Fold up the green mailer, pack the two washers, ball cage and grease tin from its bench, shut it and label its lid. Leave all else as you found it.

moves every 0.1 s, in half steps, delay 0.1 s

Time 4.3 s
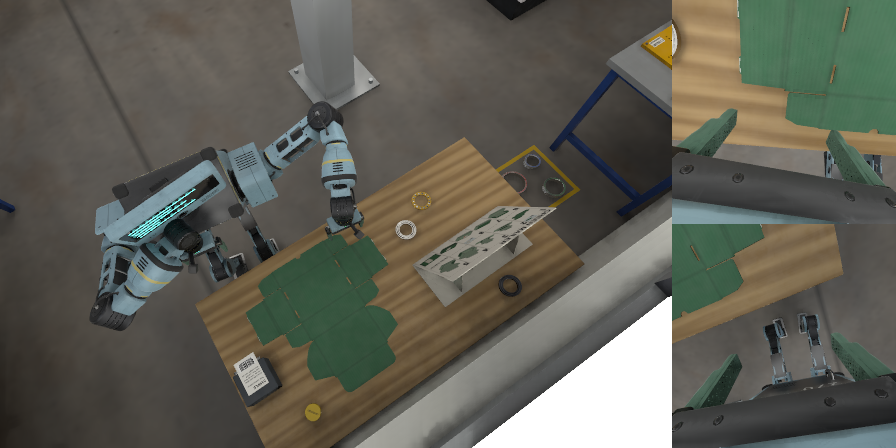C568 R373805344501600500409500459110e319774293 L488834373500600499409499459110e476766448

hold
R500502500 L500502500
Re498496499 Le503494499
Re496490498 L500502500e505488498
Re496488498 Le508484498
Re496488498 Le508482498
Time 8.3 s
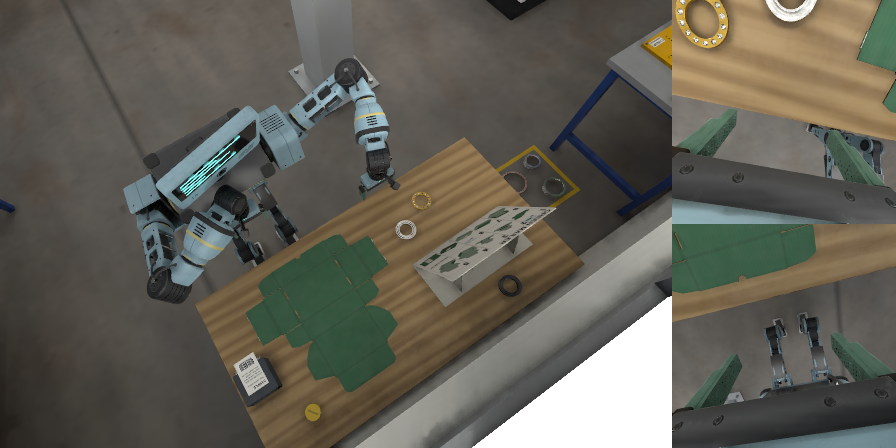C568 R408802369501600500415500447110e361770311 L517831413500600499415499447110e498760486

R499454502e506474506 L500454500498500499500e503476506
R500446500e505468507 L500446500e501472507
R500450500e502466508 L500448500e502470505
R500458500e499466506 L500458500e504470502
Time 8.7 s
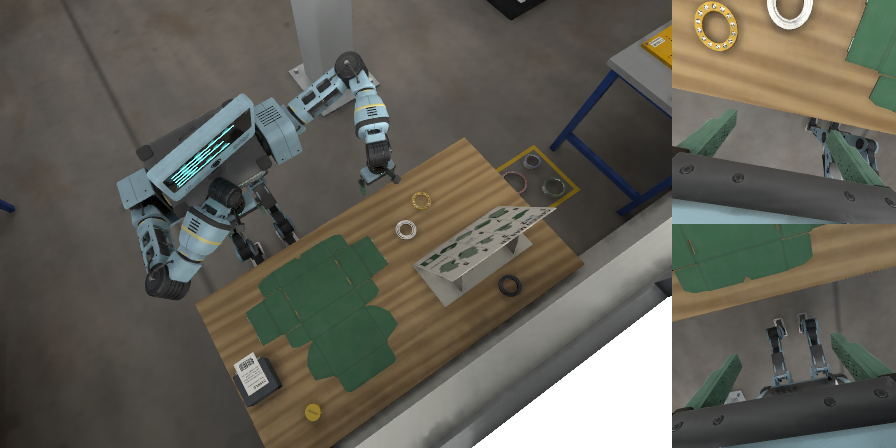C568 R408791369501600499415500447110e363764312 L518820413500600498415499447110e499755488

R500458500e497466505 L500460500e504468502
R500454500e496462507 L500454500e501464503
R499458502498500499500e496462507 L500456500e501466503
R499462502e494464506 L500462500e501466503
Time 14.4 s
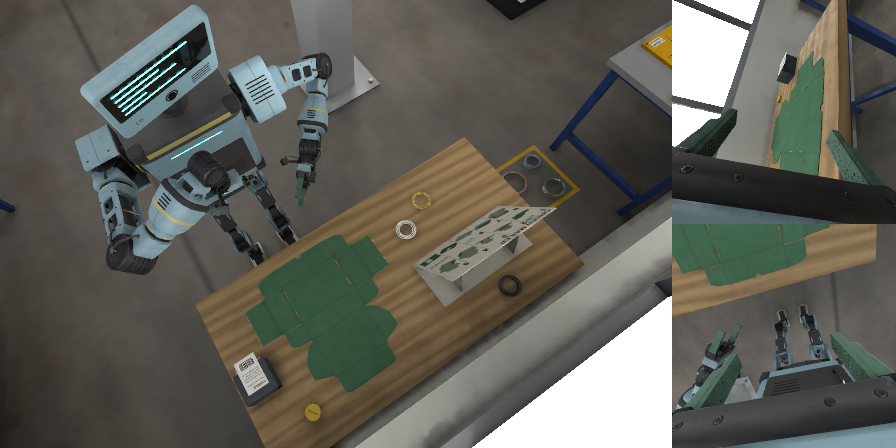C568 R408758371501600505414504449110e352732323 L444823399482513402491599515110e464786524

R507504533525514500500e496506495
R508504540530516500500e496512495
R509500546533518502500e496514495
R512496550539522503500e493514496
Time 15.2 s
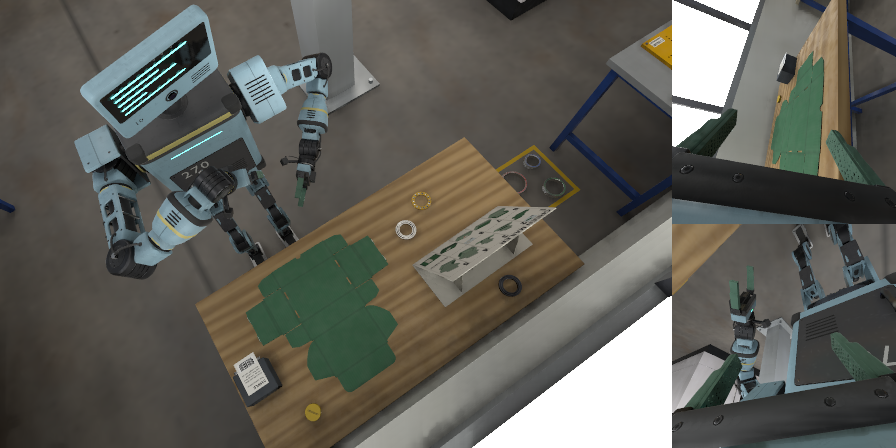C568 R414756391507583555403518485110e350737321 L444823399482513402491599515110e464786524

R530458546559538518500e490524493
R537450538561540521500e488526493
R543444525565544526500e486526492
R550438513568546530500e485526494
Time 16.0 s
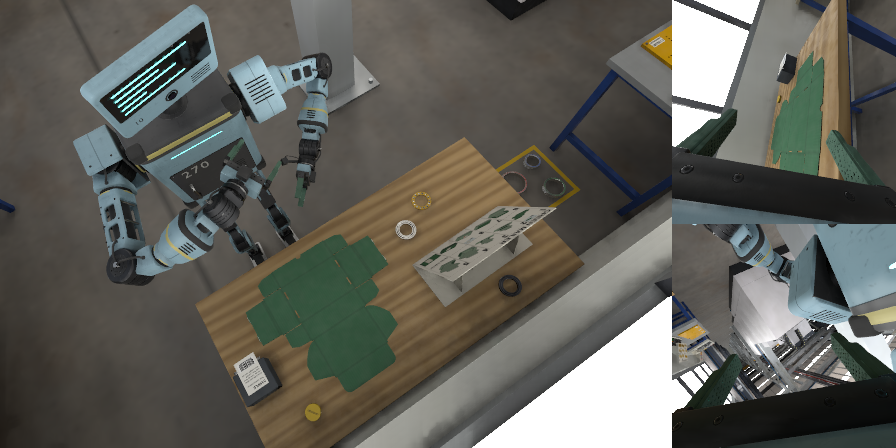C568 R434732398541513590419459543110e344747319 L444823399482513403491598515110e464786524

R573464423577546543500e481528497
R574480408577546543500e481528497
R571500393576546545500
R565518383576544545500
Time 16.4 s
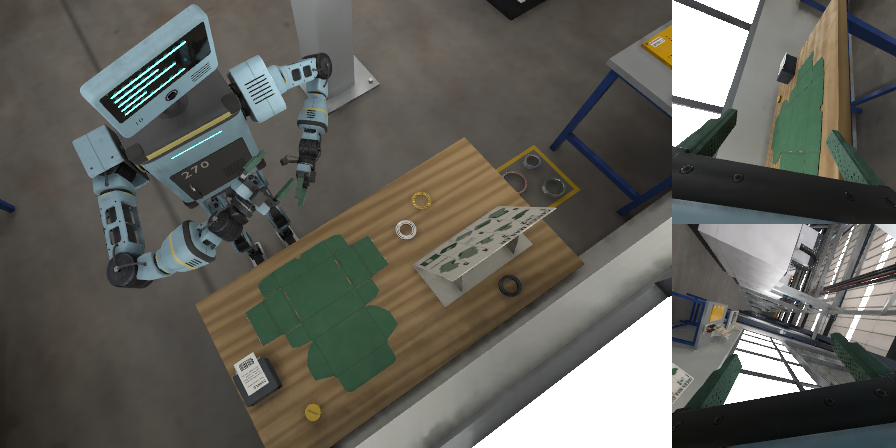C568 R451726379571483568454415527110e341753318 L444823399482513403491599515110e464786524

R557536381577544543500
R548554376575544542500
R539576364575546542500
R534602339581550543500
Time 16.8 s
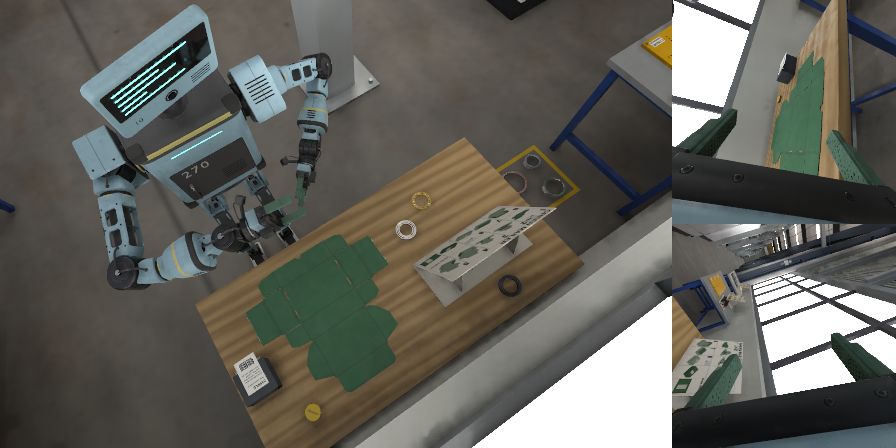C568 R462735352594482529487403481110e337759318 L444823399482513402491599515110e464786524

R523628326587554542500
R504646332587556540500
R485656351582556537500
R467656376575554533500
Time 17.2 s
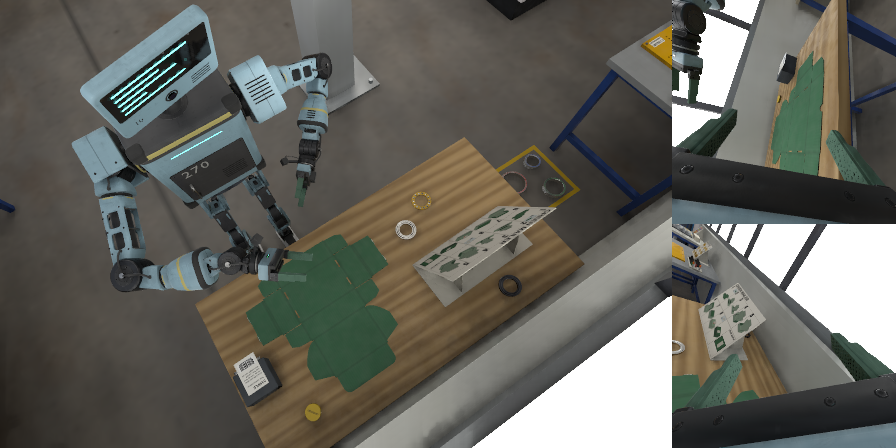C568 R465764315598508484494432427110e334767319 L444823399482513403491598515110e464786524

R454654400567550531500
R447646422562546529500e492528507
R442634439555544525500e492522507
R442618455547540523500
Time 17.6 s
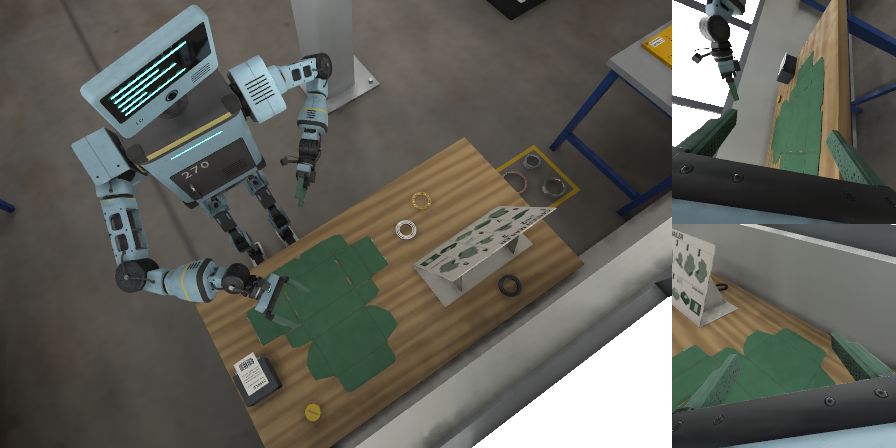C568 R453801293580546462469477408110e332777322 L444823399482513403491598515110e464786524

R446600469539534521500
R450588480533528518500
R456568488526524514500
R467550494519518510500
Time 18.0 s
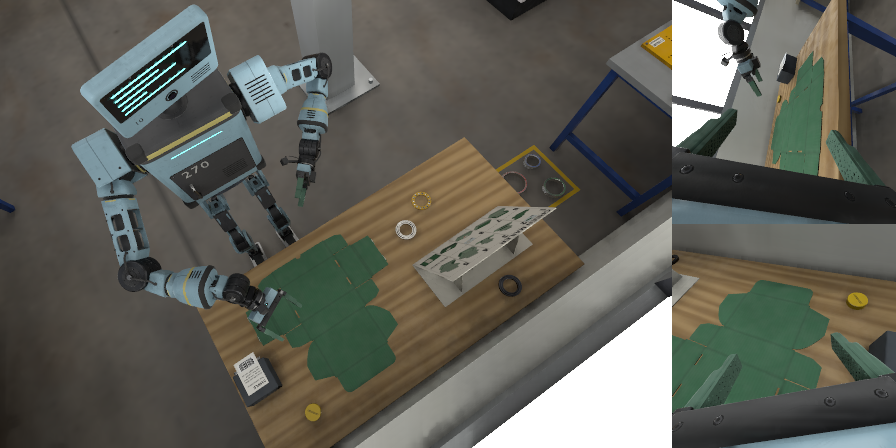C568 R442819288566564461452495412110e331781323 L444823399482513403491599515110e464786524

R480532496514512508500e500500500
R488516498
R496504498502502501500
hold
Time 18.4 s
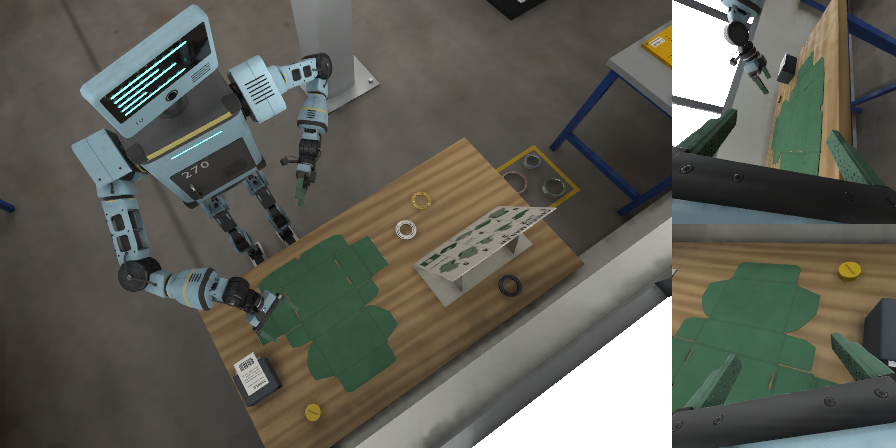C568 R438825287560570462446500416110e330782323 L444823399482513402491599515110e464786524

hold
R498520512510516512500 L500534500499500502460
R496542525520532522500 L500570500499500502460
R497550530524538527500 L502582501500500500460
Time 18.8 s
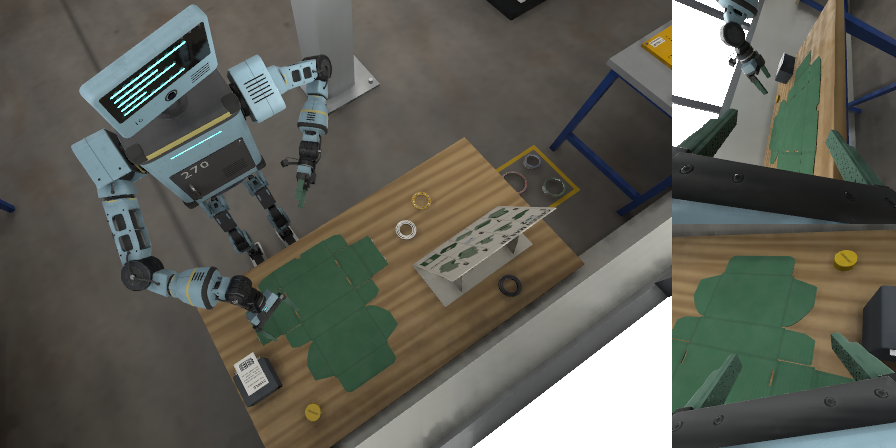C568 R438828289552576461439502421110e332782324 L444828399482513402490598514102e464787523

R496548529524538527500 L501584503502500501460
R495546531523536526500 L501590503502500501466
R493546530522534523500 L499590502
R496548520515522515500 L500558500
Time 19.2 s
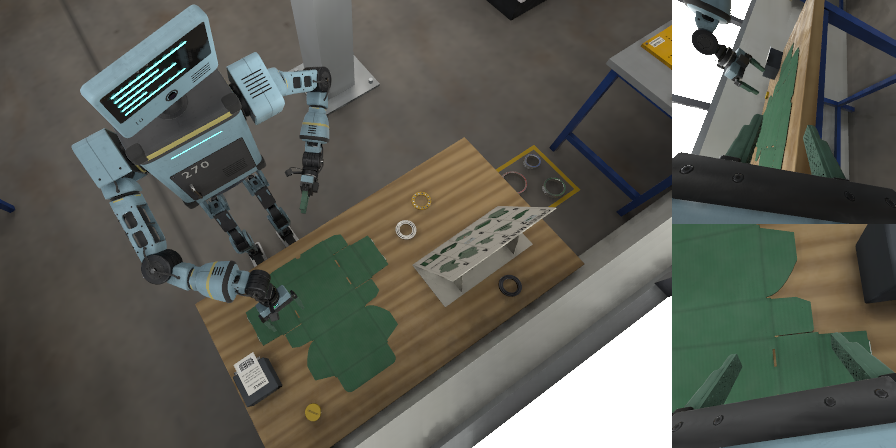C568 R437839296526590465419501442110e346784330 L444847399482513402490598515046e463795517

R499552506
R500554500
R500550500e510512512
R499542502e507508508
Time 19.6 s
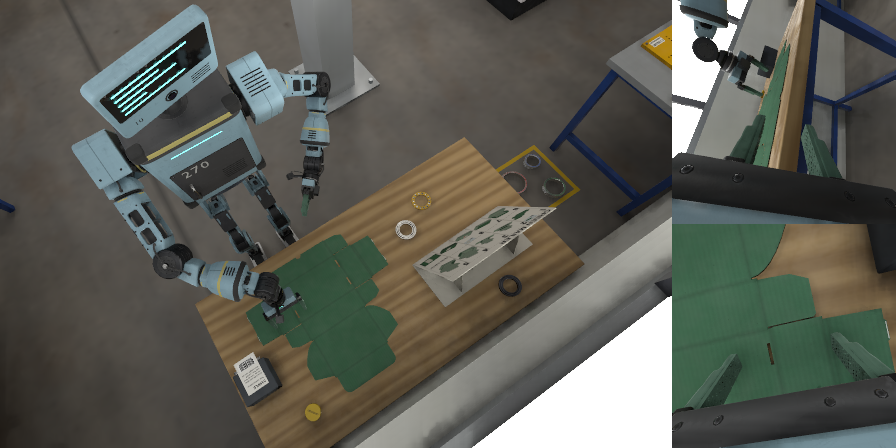C568 R437852297519593468415500447110e353787335 L444852399482513403490598515046e462798515

R500530500
R500516500
hold
hold
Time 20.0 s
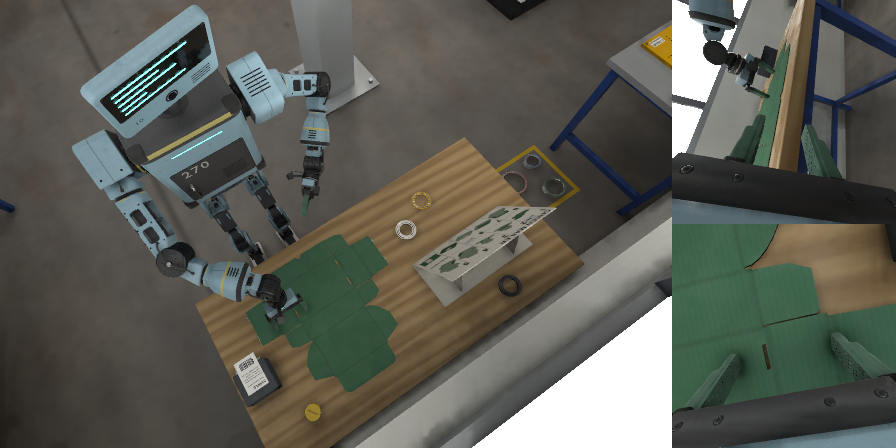C568 R437856297520593468415500447110e354788336 L444852399482513403490598515046e462798515

R500506500
R500510500
hold
hold
hold
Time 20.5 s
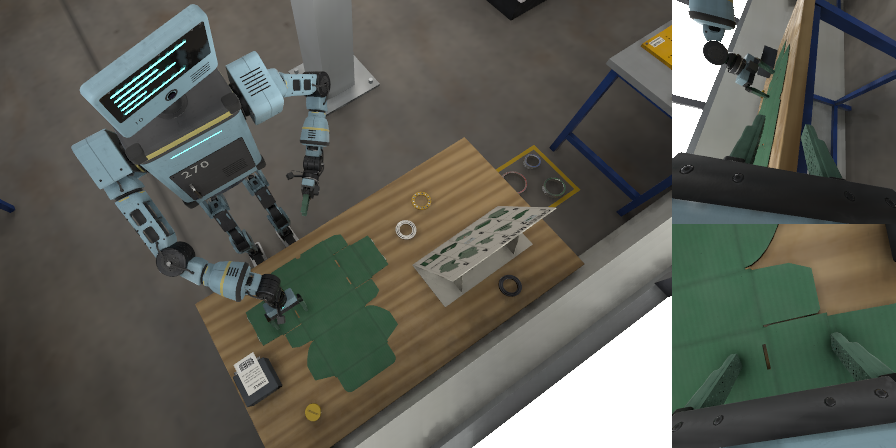C568 R437856297520593468415500447110e354788337 L444852399482513403490598515046e462798515

R493512510
R487514520
R479514530
R476514537
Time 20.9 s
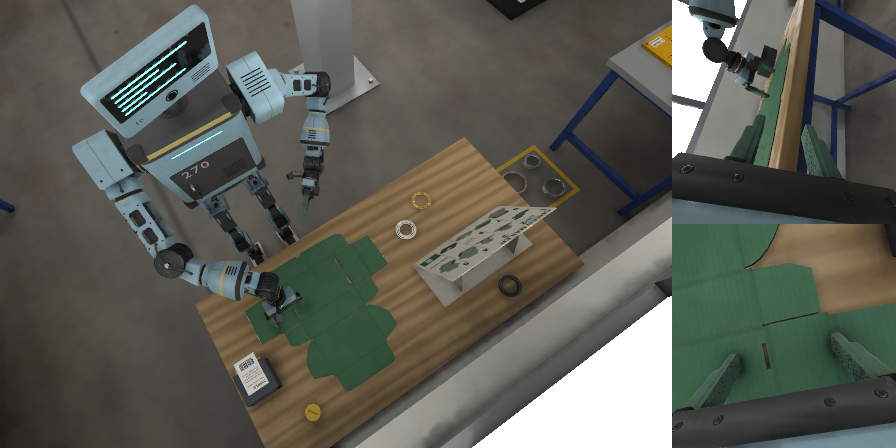C568 R436856299521592467415500447110e352789336 L444852399482513403490598515046e462798515

R472514539 L500500500
R470514543
R469514545
R468514547
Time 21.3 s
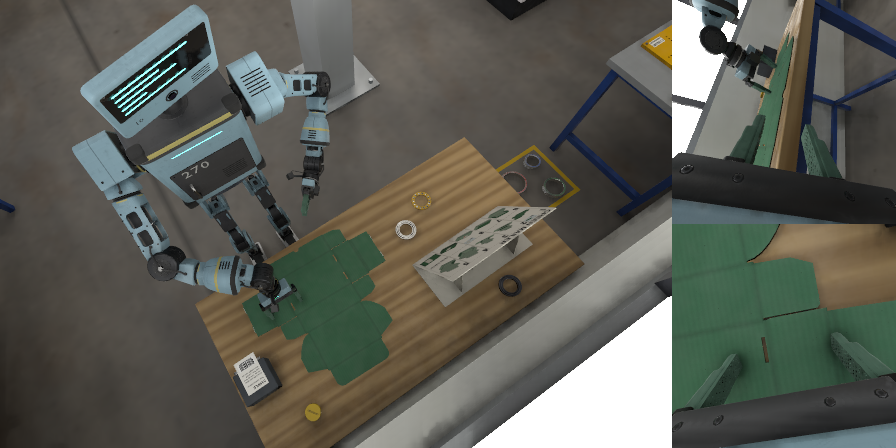C568 R431856307521592467415500447110e345792335 L444852399482513403490598515046e462798515

R467514548
R466514550e471510498
R466512550
R466512550
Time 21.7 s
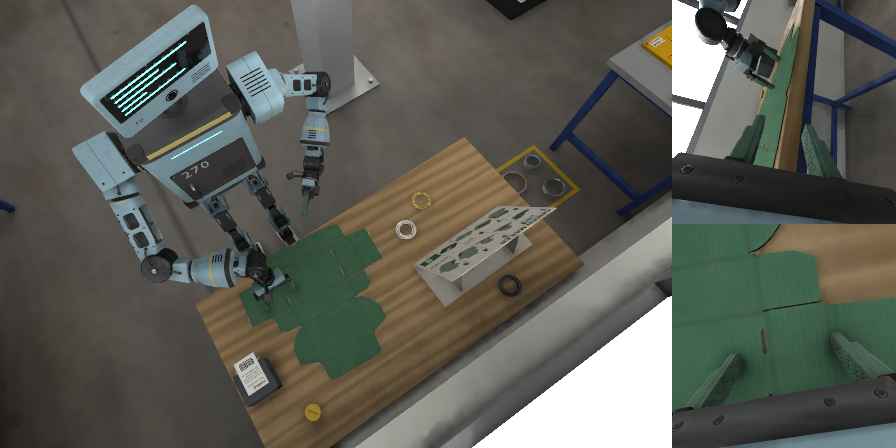C568 R425856316521592466415500447110e338795334 L444852399482513403490598515046e462798515

R467512548
R467512548
R468512547
R472510544
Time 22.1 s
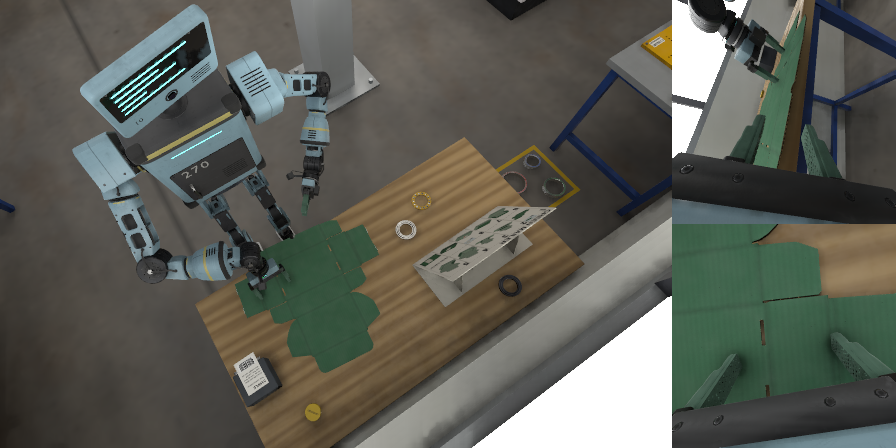C568 R419856326520592467415500447110e332797334 L444852399482513403490598515046e462798515

R474510540
R476510537
R478510533e486506501
R480510528e489502499
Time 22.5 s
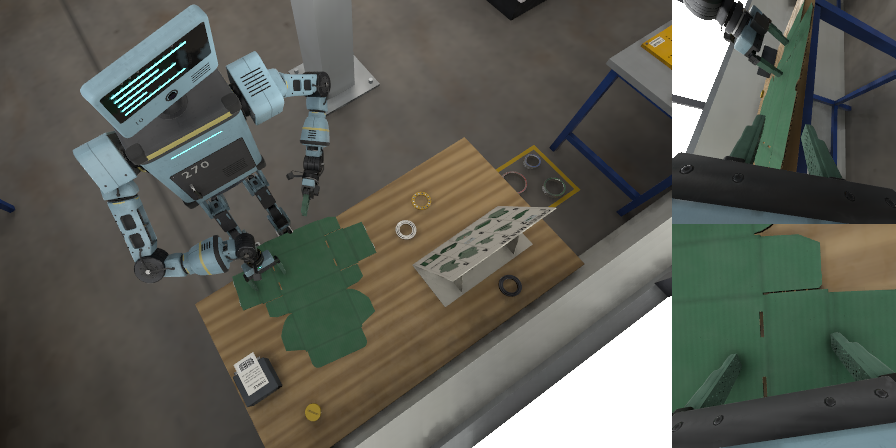C568 R414856333520592467415500447110e328800336 L444852399482513403490598515046e462798515

R486510518504500502500
hold
R495510504
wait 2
R496510503502496501500
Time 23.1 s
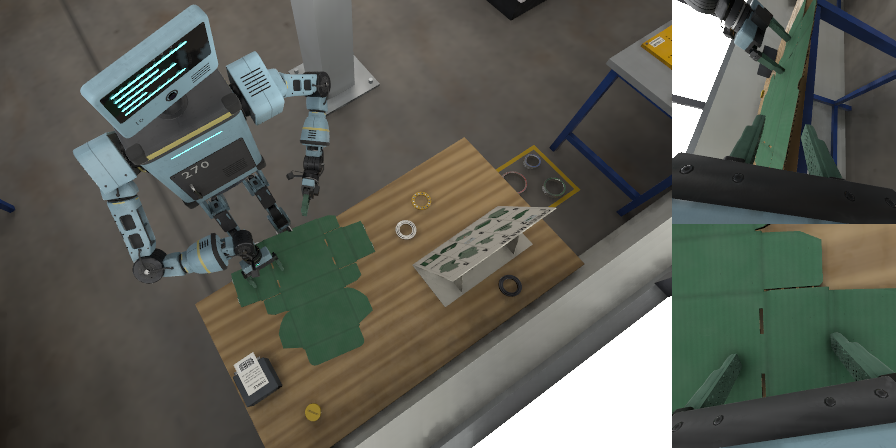C568 R413856336520592467415500447110e327800335 L444852399482513403490598515046e462798515

R496510500502492501500
R496510498502490501500
R495510497502488501500
R493510496502484501500
